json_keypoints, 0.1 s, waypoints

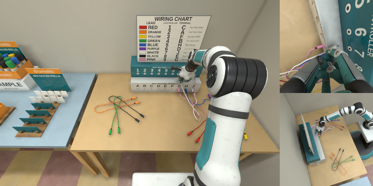R 729 -108 971, 34 3 -94, 36 -93 10, 12, tips 0 24 106, 11 -6 147, 5 8 146, 4 -7 127, 23 9 81. Base. Head 0 45. Camera 24 186 1557, 71 0 -71, 0 -100 0
{"arm": {"points": [688.6, -111.5, 1084.1, 723.8, -93.6, 969.7, 735.1, -122.9, 972.9], "thumb": [0.0, 23.8, 106.5], "index": [10.8, -5.9, 146.8], "middle": [4.8, 7.8, 145.7], "ring": [4.1, -7.4, 127.0], "little": [22.6, 9.5, 81.3]}, "base": [0.0, 0.0, 0.000], "head": [0.001, 0.785]}

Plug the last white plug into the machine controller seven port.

{"arm": {"points": [688.9, -111.3, 1088.2, 722.5, -90.0, 973.3, 736.5, -126.5, 977.3], "thumb": [0.0, 27.8, 99.4], "index": [11.3, -4.7, 147.0], "middle": [3.6, 6.3, 144.7], "ring": [9.9, -13.8, 115.8], "little": [20.0, 6.9, 94.3]}, "head": [-0.007, 0.791]}
